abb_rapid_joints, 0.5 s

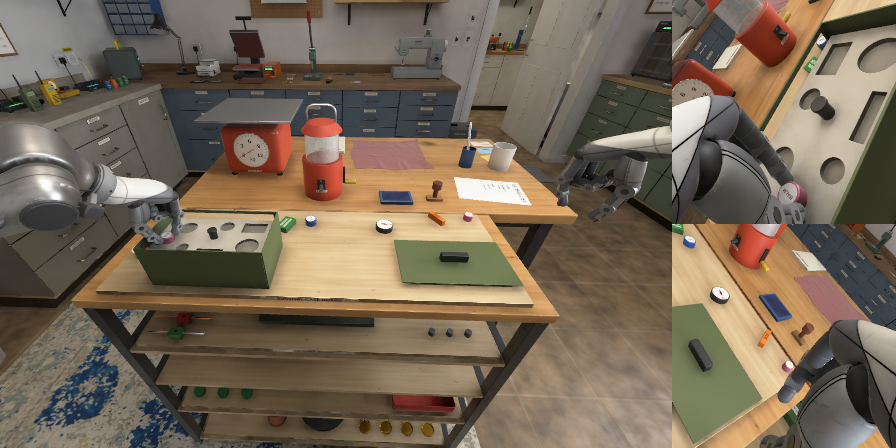R joints 83 101 -66 120 104 -57 13, 564 -392 1043, 0 0 -100, 88 48 0, 19, tips 15 26 134, 17 76 136, 7 47 80, -11 43 71. L joints 39 90 -31 129 75 -59 23, 575 368 948, 9 10 -99, -86 50 -3, 8, tips 16 -33 134, 17 -66 136, 7 -49 68, -11 -47 60. Torso joints 581. Base. Head 3 36. Camera 141 4 1301, 81 4 -59, 5 -100 0
T_ROB_R: MoveAbsJ [82.6,101.4,-66.4,120.4,104.1,-57.2,12.5], vmax, fine, tool0;
T_ROB_R: g_MoveTo 19.1;
T_ROB_R: Set_thumb [14.5,26.1,134.1];
T_ROB_R: Set_index [16.6,75.6,135.6];
T_ROB_R: Set_middle [6.9,47.1,79.9];
T_ROB_R: Set_ring [-10.7,43.3,71.0];
T_ROB_L: MoveAbsJ [39.1,90.0,-30.6,128.9,75.4,-59.2,22.9], vmax, fine, tool0;
T_ROB_L: g_MoveTo 8.5;
T_ROB_L: Set_thumb [15.6,-32.6,133.7];
T_ROB_L: Set_index [16.6,-65.9,135.5];
T_ROB_L: Set_middle [7.3,-48.6,68.0];
T_ROB_L: Set_ring [-10.7,-46.5,60.4];
Set_torso [580.9];
Set_base [0.0,0.0,0.0];
Set_head [2.6,36.0];

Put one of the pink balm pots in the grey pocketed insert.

T_ROB_R: g_MoveTo 19.2;
T_ROB_R: Set_thumb [14.8,26.0,134.1];
T_ROB_R: Set_index [16.6,75.2,135.6];
T_ROB_R: Set_middle [6.8,47.3,80.1];
T_ROB_R: Set_ring [-10.8,43.3,71.1];
T_ROB_L: MoveAbsJ [38.7,90.1,-29.3,124.9,84.5,-57.2,19.1], vmax, fine, tool0;
T_ROB_L: g_MoveTo 0.0;
T_ROB_L: Set_thumb [16.6,-48.6,128.6];
T_ROB_L: Set_index [19.0,-49.6,130.1];
T_ROB_L: Set_middle [7.2,-48.6,67.9];
T_ROB_L: Set_ring [-10.7,-46.6,60.4];
